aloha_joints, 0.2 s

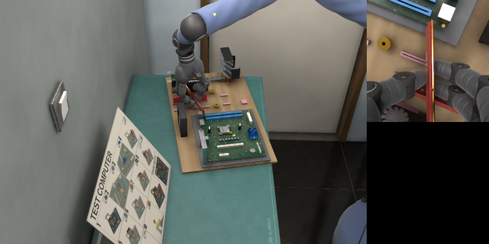R joints 119 10 -132 63 -77 48 105, 935 -124 857, -14 2 -99, 86 50 -11, 6, tips 0 -13 174, 15 15 176, -15 16 177. Torso joints 425. Base. Camera 830 1218 1939, 8 -74 -67, -100 -9 -3
[2.074, 0.171, -2.308, 1.096, -1.337, 0.832, 1.841, 0.04, 0.000, -0.013, 0.174, 0.015, 0.015, 0.176, -0.015, 0.016, 0.177, 0.425, 0.000, 0.000, 0.000]

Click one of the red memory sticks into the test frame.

[2.056, 0.186, -2.354, 1.032, -1.287, 1.017, 1.800, 0.03, 0.000, -0.013, 0.174, 0.015, 0.015, 0.176, -0.015, 0.015, 0.176, 0.425, 0.000, 0.000, 0.000]
